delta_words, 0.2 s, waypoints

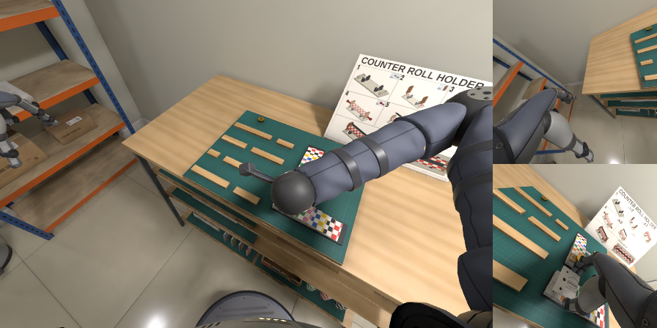R 121 483 277, 2 100 3, 52 -3 86, 52, tips 14 13 125, 24 79 125, 6 80 125, -10 43 56, -22 42 51. L -436 290 298, 0 100 0, 6 0 -100, 96, tips 15 12 123, 23 -106 124, 6 -106 125, -10 -40 67, -21 -39 60. Base. Head -3 51. Camera 560, 0 78 63, 100 0 0

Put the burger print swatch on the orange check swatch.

R down 6 tipnear 2 cw 1 tipright 1 close 15t501512499i500493500m500494499r500500500l500500500 L near 1 tipaway 0t500500500i499500500m500500500r500500500l500500500 B501500500
